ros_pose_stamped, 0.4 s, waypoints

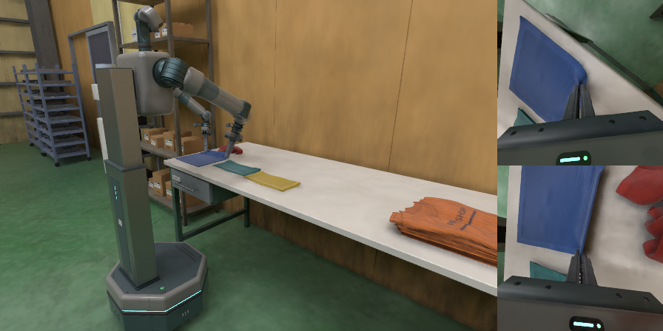R 581 33 827, -35 17 -92, 94 3 -35, 3. L 567 257 825, -26 -26 -93, 66 65 -36, 4. Base. Camera -644 -1474 1356, 66 69 -30, 72 -69 -1
right_pose: {position: {x: 0.5811, y: 0.0334, z: 0.8266}, orientation: {x: -0.693, y: -0.694, z: 0.065, w: 0.185}}
right_gripper: {position: 0.0030}
left_pose: {position: {x: 0.5671, y: 0.2568, z: 0.8248}, orientation: {x: -0.379, y: -0.907, z: 0.172, w: 0.069}}
left_gripper: {position: 0.0045}
base: {forward: 0.0000, left: 0.0000, turn_left: 0.000}

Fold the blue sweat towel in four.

right_pose: {position: {x: 0.5806, y: 0.0330, z: 0.8270}, orientation: {x: -0.693, y: -0.695, z: 0.062, w: 0.184}}
right_gripper: {position: 0.0240}
left_pose: {position: {x: 0.5670, y: 0.2570, z: 0.8246}, orientation: {x: -0.375, y: -0.908, z: 0.173, w: 0.068}}
left_gripper: {position: 0.0355}
